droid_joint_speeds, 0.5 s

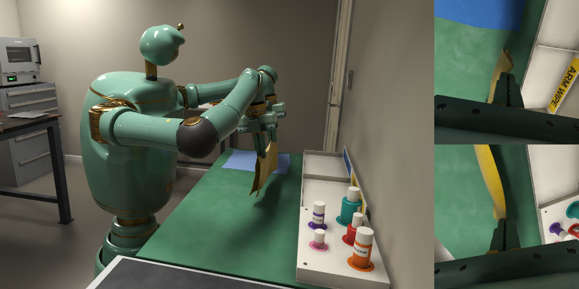R joints 102 25 -70 105 137 -139 44, 503 -93 1020, 18 -2 -98, 98 -7 19, 2. L joints 113 29 -84 103 -128 117 -59, 514 99 1020, 19 -1 -98, 98 -6 19, 2. Torso joints 242. Base. Camera 616 -1005 1316, -25 93 -28, 96 27 1

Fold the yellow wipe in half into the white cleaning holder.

[-0.38, -0.30, 0.48, -0.54, -1.03, -0.02, -0.77, 1.00, -0.08, -0.16, -0.05, -0.51, -0.31, -0.42, -0.11, 1.00, -0.001, 0.000, 0.000, 0.000]
